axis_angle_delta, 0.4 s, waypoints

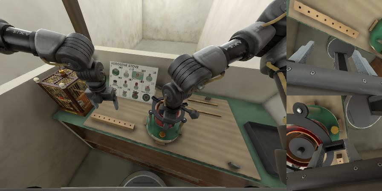R 368 -114 228, 1 -1 -100, -96 28 -2, 48. L 441 189 260, 0 0 -100, -8 -100 0, 97. Base. Head 0 45. Camera 132 -1 653, 70 0 -71, 0 -100 0

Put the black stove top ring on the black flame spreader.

right position: 0.0 -0.1 -0.3; rotation: -0.20 -0.97 -0.16 0.2; gripper: 6.0
left position: 0.0 0.0 0.0
base: 0.0 0.0 0.0
